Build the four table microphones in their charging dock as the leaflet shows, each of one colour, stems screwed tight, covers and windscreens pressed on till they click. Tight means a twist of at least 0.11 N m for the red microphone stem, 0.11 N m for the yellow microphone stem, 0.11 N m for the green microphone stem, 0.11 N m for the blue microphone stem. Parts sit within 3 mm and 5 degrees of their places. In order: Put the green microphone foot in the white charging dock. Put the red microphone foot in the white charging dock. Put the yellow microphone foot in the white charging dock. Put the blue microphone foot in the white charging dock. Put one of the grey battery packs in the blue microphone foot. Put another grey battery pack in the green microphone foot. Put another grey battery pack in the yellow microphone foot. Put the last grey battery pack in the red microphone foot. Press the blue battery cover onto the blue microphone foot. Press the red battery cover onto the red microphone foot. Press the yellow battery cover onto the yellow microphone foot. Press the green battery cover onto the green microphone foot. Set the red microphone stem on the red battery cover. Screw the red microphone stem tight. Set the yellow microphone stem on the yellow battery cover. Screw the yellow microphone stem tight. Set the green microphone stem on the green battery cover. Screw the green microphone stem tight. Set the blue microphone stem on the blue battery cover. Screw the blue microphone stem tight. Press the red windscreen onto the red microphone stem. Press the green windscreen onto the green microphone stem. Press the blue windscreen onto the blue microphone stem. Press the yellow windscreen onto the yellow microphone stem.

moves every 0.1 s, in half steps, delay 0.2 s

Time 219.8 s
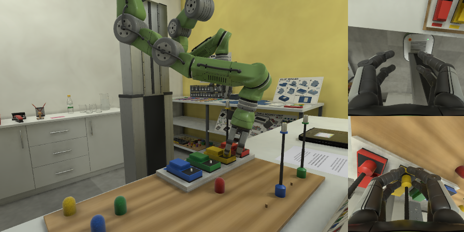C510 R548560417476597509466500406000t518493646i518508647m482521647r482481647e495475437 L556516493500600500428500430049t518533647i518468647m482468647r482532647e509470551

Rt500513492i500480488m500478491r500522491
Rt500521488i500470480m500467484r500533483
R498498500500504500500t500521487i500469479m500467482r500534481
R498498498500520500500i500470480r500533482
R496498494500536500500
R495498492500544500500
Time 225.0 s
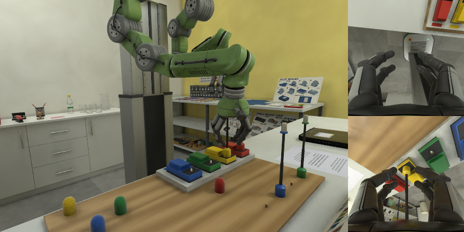C510 R544540412500597526400501498036t518474647i518526647m482527647r482473647e480476439 L556516493500600500428500430049t518533647i518468647m482468647r482532647e509470551

R500394506478500500500
R499408512468498502500
R499424514464500501500
R499454510474500500500
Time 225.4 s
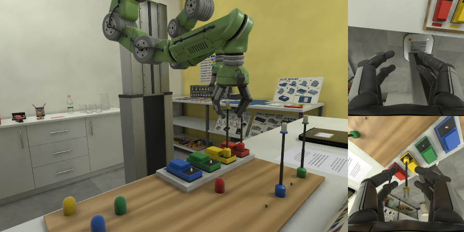C510 R544519413500599511400501498036t518474647i518527647m482527647r482473647e477469442 L556516493500600500428500430049t518533647i518468647m482468647r482532647e509470551

R500482504
hold
hold
hold
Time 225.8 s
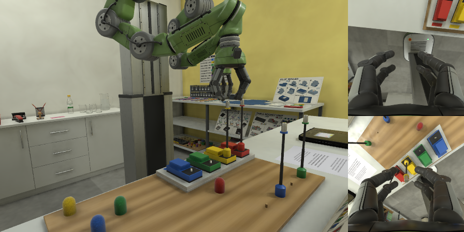C510 R544513414501600500400501498036t518474647i518527647m482527647r482473647e475468444 L556516493500600500428500430049t518533647i518468647m482468647r482532647e509470551

R498500500
R505490492500492500500t500502500i500498500m500499500r500501500
R518474477500480500500t500507498i500491498m500491498r500509498
R539470461500464500500t500502500i500498500m500498500r500502500
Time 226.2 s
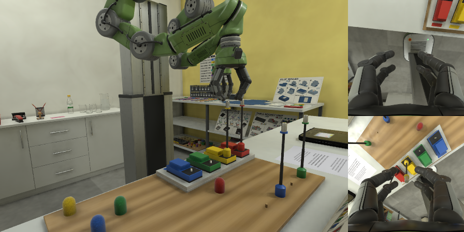C510 R544513413500600500400500497036t518474647i518527647m482527647r482473647e476467444 L556516493500600500428500430049t518533647i518468647m482468647r482532647e509470551

R558484448500448500500t500505499i500493499m500494499r500506499
R578496444500434500500t500498501i500502501m500502501r500498501
R592500445498424500500
R604498454498418498500
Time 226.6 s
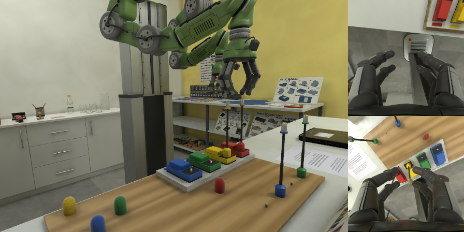C510 R553509405500600500405500469026t518479646i518521646m482522646r482478646e489462437 L556516493500600500428500430049t518533647i518468647m482468647r482532647e509470551

R609498468500416498500i500502500
R606510484500420496500
R596534499498430496500
R578552508498444496500
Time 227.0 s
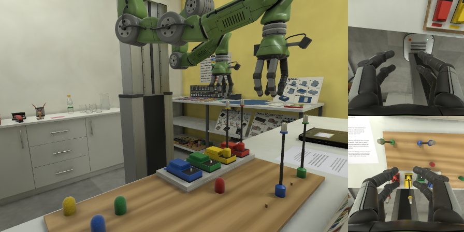C510 R574509396498600501438500422030t518477647i518523647m482524647r482476647e509454428 L556516493500600500428500430049t518533647i518468647m482468647r482532647e509470551

R557552510498460496500
R534538507498476496500
R514520503
hold
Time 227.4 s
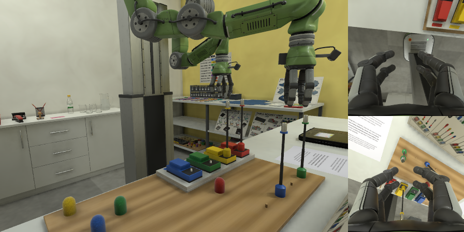C510 R589519397498600500469500405031t518477647i518524647m482524647r482476647e520453426 L556516493500600500428500430049t518533647i518468647m482468647r482532647e509470552

hold
R498498502
hold
hold
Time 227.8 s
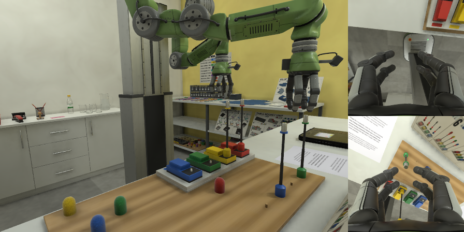C510 R590520397500600500471500404031t518477647i518524647m482524647r482476647e520453426 L556516493500600500428500430049t518533647i518468647m482468647r482532647e509470552

hold
R498498502
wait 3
R496520500t500505500i500495500m500495500r500505500
R496538498
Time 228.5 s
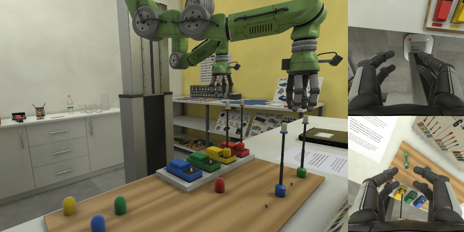C510 R591520397500600500471500404031t518477647i518524647m482524647r482476647e519453427 L556516493500600500428500430049t518533647i518468647m482468647r482532647e509470551

R496540498t500506500i500495500m500495500r500505500
R498524500t500506500i500495500m500495500r500505500
R498514502t500505500i500495500m500495500r500505500
Rt500505500i500495500m500495500r500505500
